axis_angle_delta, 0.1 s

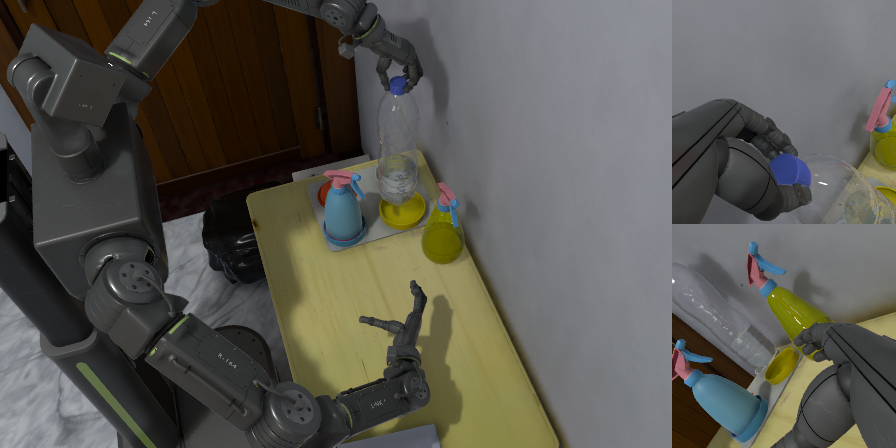R 499 -156 820, -36 93 -5, 93 36 -4, 81, tips 13 -25 94, 18 104 95, 4 104 96, -11 104 93, -24 99 77. L 625 142 1091, -4 -6 -100, -94 34 1, 25, tips 14 -19 105, 19 -55 105, 4 -58 105, -10 -49 101, -23 -52 92. Base. Camera 316 -849 2083, 9 58 -81, 96 -26 -8

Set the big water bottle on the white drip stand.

right position: 0.0 0.0 0.0; gripper: 8.0; thumb: 0.0 0.0 0.0; index: 0.0 0.0 0.0; middle: 0.0 0.0 0.0; ring: 0.0 0.0 0.0; little: 0.0 0.0 -0.1
left position: 0.8 3.8 -0.4; rotation: 0.51 -0.24 0.83 3.6; gripper: 1.0; thumb: 0.1 -3.6 -1.6; index: -0.2 1.9 -0.8; middle: 0.1 1.4 -0.6; ring: 0.1 0.5 -0.2; little: 0.0 0.0 0.0
base: 0.0 0.0 0.0
